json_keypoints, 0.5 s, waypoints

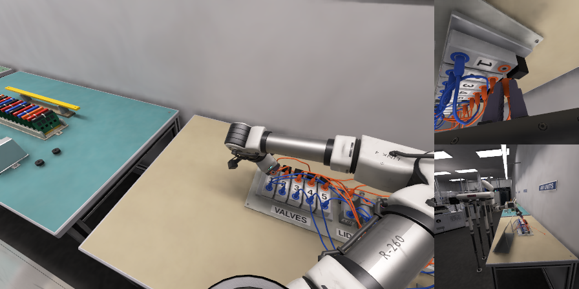R 713 26 90, 46 -45 -77, 70 71 0, 10. Base. Camera 246 33 592, 67 29 -69, 39 -92 0
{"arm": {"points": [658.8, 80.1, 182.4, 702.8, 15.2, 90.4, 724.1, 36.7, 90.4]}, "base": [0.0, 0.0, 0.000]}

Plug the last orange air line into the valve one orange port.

{"arm": {"points": [658.7, 80.0, 163.2, 706.3, 18.7, 71.2, 720.6, 33.1, 71.2]}, "base": [0.0, -0.2, 0.000]}
